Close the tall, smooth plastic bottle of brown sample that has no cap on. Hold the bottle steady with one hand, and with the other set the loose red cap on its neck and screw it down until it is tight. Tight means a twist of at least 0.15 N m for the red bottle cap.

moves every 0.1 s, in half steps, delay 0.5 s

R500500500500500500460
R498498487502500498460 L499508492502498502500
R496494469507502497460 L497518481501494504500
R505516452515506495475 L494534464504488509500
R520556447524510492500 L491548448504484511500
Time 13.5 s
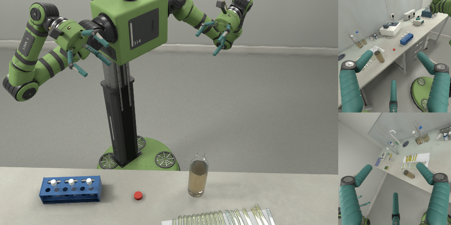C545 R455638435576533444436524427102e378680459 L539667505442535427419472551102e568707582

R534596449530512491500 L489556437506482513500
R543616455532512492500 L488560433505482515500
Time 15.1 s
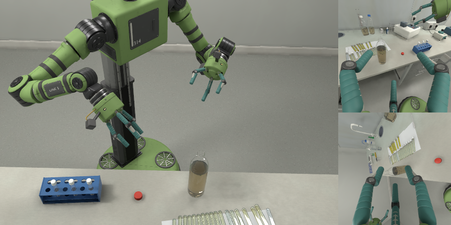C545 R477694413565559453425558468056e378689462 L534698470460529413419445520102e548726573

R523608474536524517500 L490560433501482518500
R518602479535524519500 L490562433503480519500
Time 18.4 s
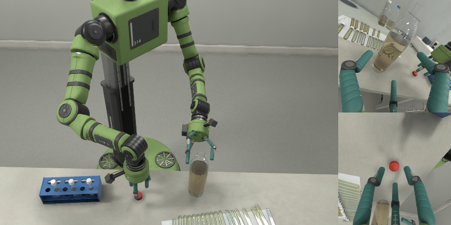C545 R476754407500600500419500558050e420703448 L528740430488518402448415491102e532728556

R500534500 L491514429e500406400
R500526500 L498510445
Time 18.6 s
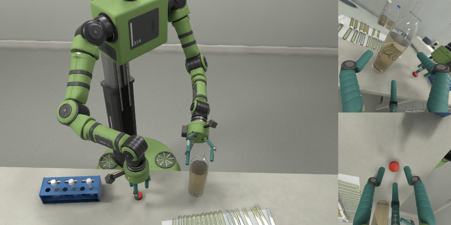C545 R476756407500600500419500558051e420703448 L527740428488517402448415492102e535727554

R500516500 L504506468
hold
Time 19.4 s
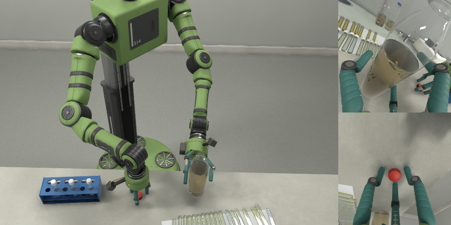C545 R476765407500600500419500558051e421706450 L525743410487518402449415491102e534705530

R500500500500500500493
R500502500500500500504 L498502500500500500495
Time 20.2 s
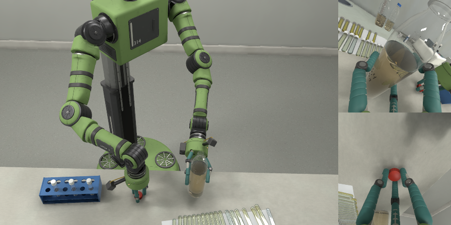C545 R476764407500600500419500558030e421706450 L525743410488517402448415492080e534705529

R504450501500482500500
R512412500500468500500
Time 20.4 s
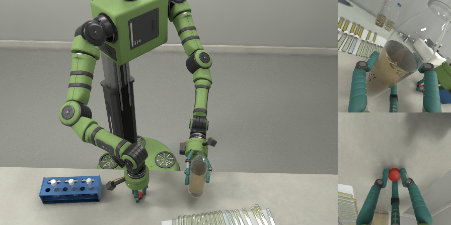C545 R476765407500600500419500558030e421706450 L525743410488517402448415492080e534705529

R522390504500460500500
R533376506500454500500
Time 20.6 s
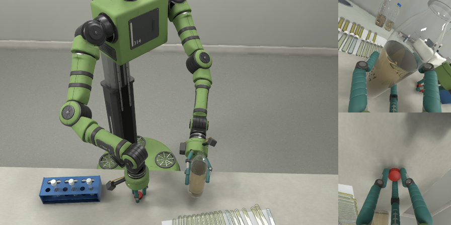C545 R476765407500600500419500558030e421706450 L525743410488517402448415492080e534705529

R543374510502452500500e530442467
R555376512502452500500e539428462
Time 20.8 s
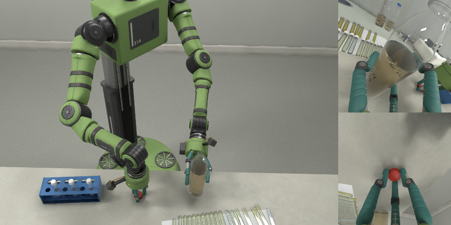C545 R476763407500600500417500556030e421706450 L525743410488517402448415492080e534705529

R564380516502454500500e544412461
R570384517500454500500e551408467
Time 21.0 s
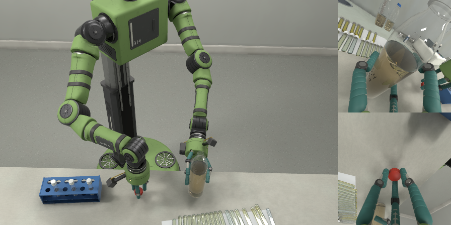C545 R477755407500600500412500548030e420704448 L525743410488517402448415492080e534705529

R578390518500454500500e560406474
R584398519500452500500e568406482
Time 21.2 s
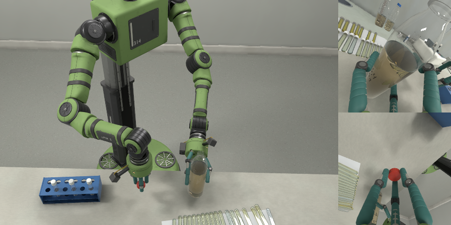C545 R480745408500600499407500536030e421700446 L525743410488517402448415492080e534705529

R590406520500452500500e577406490
R594418521500452498500e582416499 L496496501502500500500
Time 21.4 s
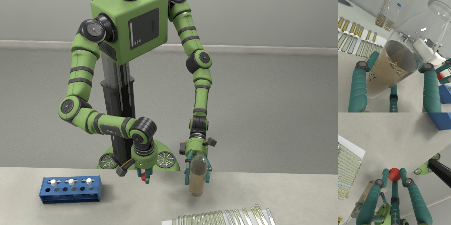C545 R485734409500600500402500522030e424695443 L525743410488517402448415492080e534705529

R598430522500452498500e590426510 L491490506e507508507
R600446522500454498500e594438519 L479490516e499546536
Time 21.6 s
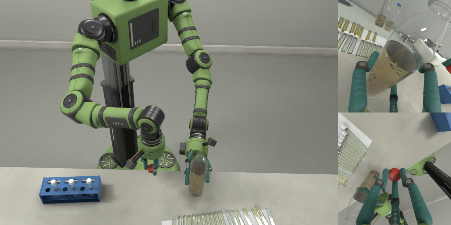C545 R491724411500600500400500509030e428687440 L525743410488517402448415492080e534705529

R597460524500454500500 L473492526
R581476523498462500500 L479498525
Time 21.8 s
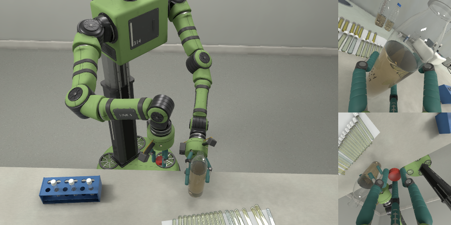C545 R498716412500600500400500495030e434679438 L525743410488517402448415492080e534705529

R560486519498470500500 L495502517
R535496510
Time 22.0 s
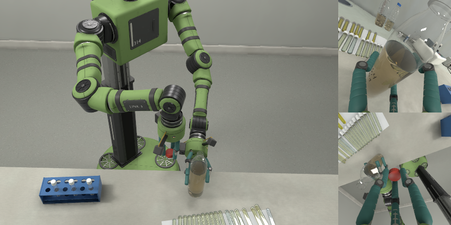C545 R504710414500600500401500484030e441671438 L525743410488517402448415492080e534706530

R514502503500492498500
R502502498 L498502498500500500500
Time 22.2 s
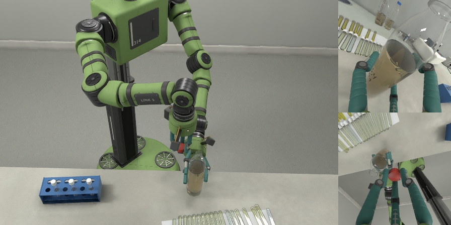C545 R514704416500600501406500467030e449666439 L523743411487519403448415490080e535707532

hold
R500500500500500500500
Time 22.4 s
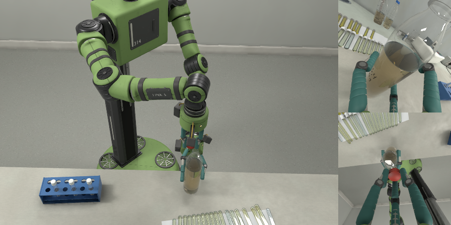C545 R521702418500600500410500456030e457662442 L521743413487518402449415491080e532715536

L500502500
hold
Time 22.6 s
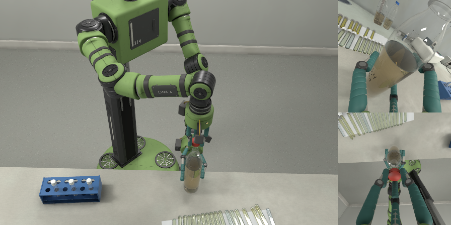C545 R524702419500600500412500452030e461661444 L521743414487517402448415491080e532715537

hold
hold
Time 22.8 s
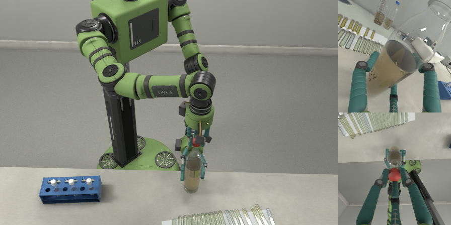C545 R524702419500600500413500451030e461662444 L521743414488517402448415491080e532715537

hold
hold
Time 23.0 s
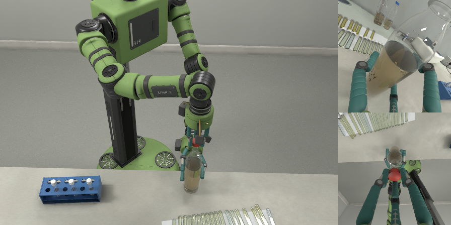C545 R524702419501600500413501451030e461662444 L521743414488517402448415492080e532715537

L500504500
hold
